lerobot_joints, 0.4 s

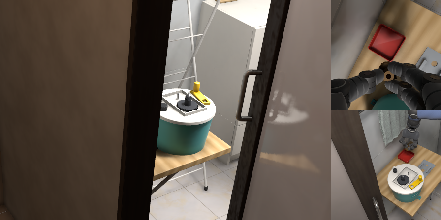R joints 112 45 -126 79 -63 14 -91, 939 -468 190, 19 4 -98, -79 -59 -18, 2, tips 0 -14 176, 15 12 178, -15 9 178. Torso joints 636. Base. Camera 1647 1128 1083, -42 -75 -50, -89 44 10
{"j1.pos": 112.5, "j2.pos": 44.8, "j3.pos": -125.7, "j4.pos": 78.9, "j5.pos": -63.0, "j6.pos": 14.4, "j7.pos": -91.2, "grip.pos": 2, "thumb_x.pos": 0.0, "thumb_y.pos": -13.9, "thumb_z.pos": 176.1, "index_x.pos": 15.2, "index_y.pos": 12.5, "index_z.pos": 178.5, "middle_x.pos": -15.2, "middle_y.pos": 9.4, "middle_z.pos": 177.6, "t1.pos": 636.0, "forward.pos": 0.0, "left.pos": 0.0, "turn_left.pos": 0.0}

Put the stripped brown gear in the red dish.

{"j1.pos": 104.0, "j2.pos": 42.5, "j3.pos": -125.1, "j4.pos": 69.9, "j5.pos": -55.6, "j6.pos": 13.4, "j7.pos": -98.5, "grip.pos": 0, "thumb_x.pos": 0.0, "thumb_y.pos": -6.0, "thumb_z.pos": 172.9, "index_x.pos": 15.2, "index_y.pos": 4.2, "index_z.pos": 175.3, "middle_x.pos": -15.2, "middle_y.pos": 3.5, "middle_z.pos": 175.4, "t1.pos": 636.6, "forward.pos": -0.1, "left.pos": -0.1, "turn_left.pos": 0.0}
